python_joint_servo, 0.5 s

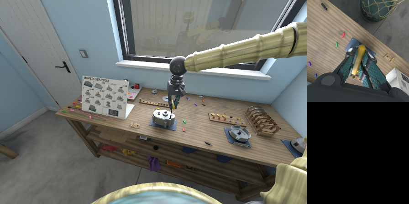R joints 144 43 44 123 -60 -69 62, 591 -186 226, 0 1 -100, 7 100 1, 15. Torso joints 618. Base. Camera 134 -11 619, 78 -10 -62, -13 -99 0
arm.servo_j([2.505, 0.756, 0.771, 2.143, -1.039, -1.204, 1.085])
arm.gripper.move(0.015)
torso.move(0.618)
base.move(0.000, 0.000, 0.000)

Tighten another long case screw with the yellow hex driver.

arm.servo_j([2.641, 0.622, 0.573, 2.148, -0.920, -1.047, 2.111])
arm.gripper.move(0.000)
torso.move(0.617)
